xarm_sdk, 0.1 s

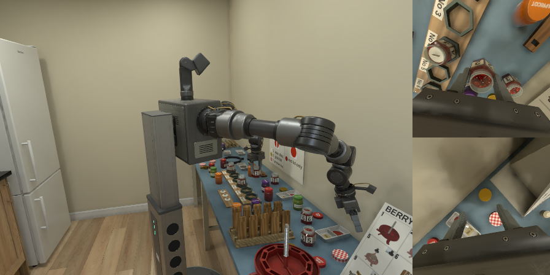R 437 -634 136, 22 -25 -94, -75 -66 0, 68. L 549 78 108, 1 0 -100, 100 -3 1, 51. Base. Camera -448 -1095 692, 46 86 -22, 87 -49 -5
right.set_servo_cartesian([436.7, -633.7, 135.9, -180.0, -19.6, -48.6])
right.set_gripper_position(526)
left.set_servo_cartesian([549.0, 78.0, 107.6, 179.6, -0.1, 88.5])
left.set_gripper_position(397)
base.move(0.0, 0.0, 0.0)

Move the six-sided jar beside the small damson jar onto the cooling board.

right.set_servo_cartesian([448.4, -665.2, 87.3, -179.9, -23.6, -48.6])
left.set_servo_cartesian([534.7, 135.5, 130.4, 180.3, -0.1, 92.0])
left.set_gripper_position(312)
base.move(-0.1, 0.0, 0.0)
